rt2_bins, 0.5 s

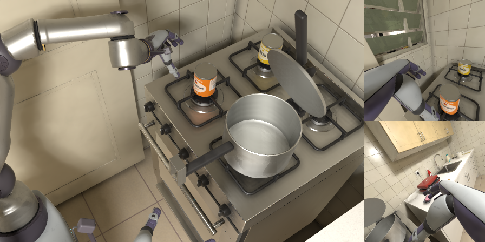R 368 -224 308, 83 37 -42, 43 -90 6, 106, tips 16 -12 136, 28 115 137, 5 116 138, -18 116 134. L 630 275 209, 49 -12 -86, -50 -85 -17, 100, tips 17 6 137, 28 -111 138, 5 -110 138, -17 -111 134. Camera 252 -431 1023, 28 50 -82, 87 -49 0

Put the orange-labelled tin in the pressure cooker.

0 128 128 128 128 128 128 0 128 128 128 128 128 128 128 128 128 128 128 128 153 126 111 140 141 116 13 128 128 128 128 128 128 128 128 128 128 128 128
